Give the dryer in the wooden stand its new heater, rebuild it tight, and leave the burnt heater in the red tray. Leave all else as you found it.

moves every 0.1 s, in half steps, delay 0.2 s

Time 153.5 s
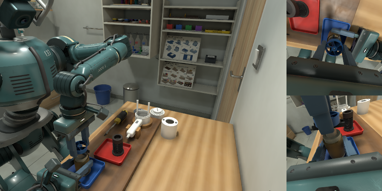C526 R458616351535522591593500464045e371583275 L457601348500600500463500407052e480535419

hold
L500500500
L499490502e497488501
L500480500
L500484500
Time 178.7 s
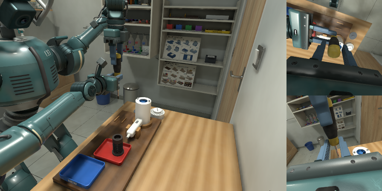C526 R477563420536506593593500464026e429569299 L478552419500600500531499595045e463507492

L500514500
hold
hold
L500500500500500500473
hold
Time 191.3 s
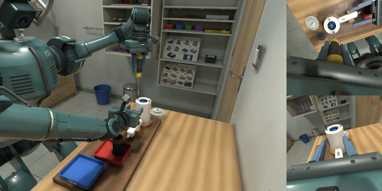C526 R497593403535517592593500464046e435543305 L500559427499600499427499432029e475529494

L500500500500386500500
L500500500500380500500e493486502
L500500500499380502500
L500498500499380502500
L502500501501378503500e494486500
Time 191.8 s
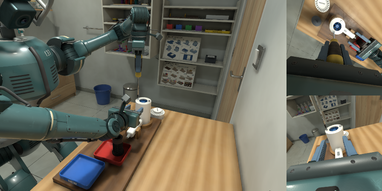C526 R497593403535517592593500464046e435543305 L500559427501600499522499402029e473526495

L500500500502380501500
L500498500500380500500
L500500500500378500500e493486502
L499500502500378500500
L500500500502380501500e492482499
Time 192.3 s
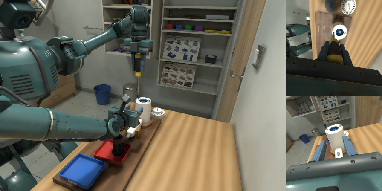C526 R497593403535517592593500465046e435543305 L500559427501600500597499477029e471523495

L500500500499380502500
L500500500499380502500e492484499
L499500502500378500500
L500498500500380500500
L500500500500380500500e491482497
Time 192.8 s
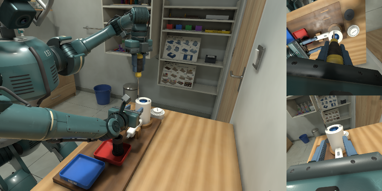C526 R497593403535517592593500464046e435543305 L500560427501600501563499578029e469519494

L500500500501378503500
L498498499499380502500
L498500499500388500500e490482498
L499500502500402500500
L500498500500440500500
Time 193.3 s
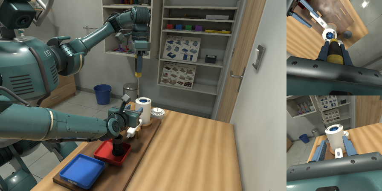C526 R497593403535517592593500464046e435543305 L500560427499600501452499588029e467514494

hold
L500500500
L500500500500500500500
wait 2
L500508500500506500500
L500516500500518500500
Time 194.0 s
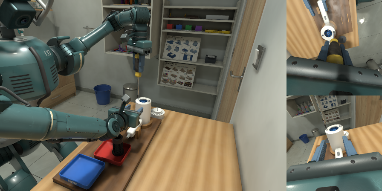C526 R497593403535517592593500464046e435543305 L500559427499600501437499578029e466513494

L500512500500550500500
L500504500500582500500e506510502
L500504500500606500500
L500504500500618500500e508516503
L500504500500622500500
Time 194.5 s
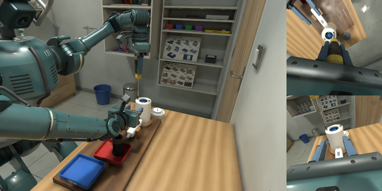C526 R497593403535517592593500464046e435543305 L500561427500600501487499599029e468516494

L500504500498620499500e507516505
L502504501498622499500
L501504498500622500500
L501504498500622500500e506514502
L501504498498622499500
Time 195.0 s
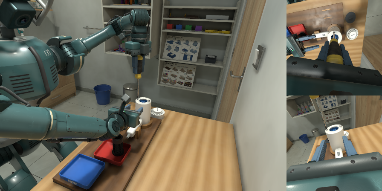C526 R497593403535517592593500464046e435543305 L500561427501600501583499555029e470521495

L500504500498622499500
L501504498498622499500e505514504
L501504498498622499500
L501502498498622499500
L501502498498622499500e504512501
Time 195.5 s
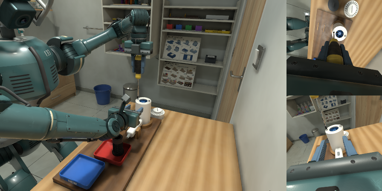C526 R497593403535517592593500464046e435543305 L500561427501600500586499449029e472524495

L498502499498624499500
L498502499499624497500
L498502499500622500500e504510501
L500502500500622500500
L500502500500618500500
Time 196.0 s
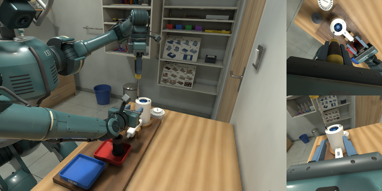C526 R497593403535517592593500464046e435543305 L500561427500600499491499400029e473527495

L500502500500612500500e505510498
L500500500500598500500
L500494500500554500500
L500486500500506500500
L500488500500454500500
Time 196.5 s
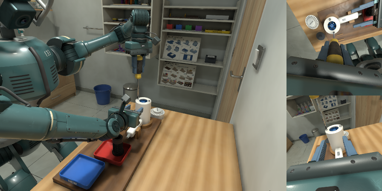C526 R497593403535517592593500464046e435544305 L500561427499600499418499443029e475530494

L500494500500416500500e495488502
L501498498500394500500
L501500498500384500500e492486504
L500500500500380500500
L500500500500378500500
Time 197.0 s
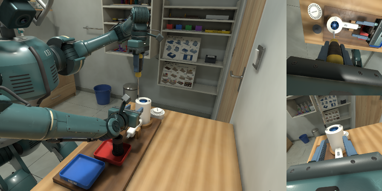C526 R497593403535517592593500464046e435543305 L500560427500600499489499401029e473527494

L500500500499378502500e493486502
L500500500499378502500
L500498500500380500500
L500500500502380501500e494484498
L500500500501378503500
